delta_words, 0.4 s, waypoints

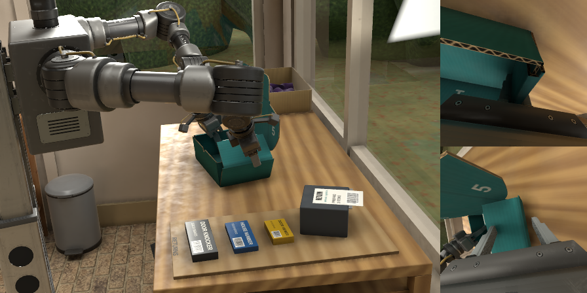R 54 588 1416, 19 78 60, 29 54 -79, 75. L -36 673 1663, 34 93 12, -34 0 94, 9. Base. Camera 697, -2 37 93, 100 6 0

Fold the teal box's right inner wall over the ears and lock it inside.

R left 12 down 25 away 36 tipaway 7 tipleft 3 L down 8 tipright 1 close 3 B500500500
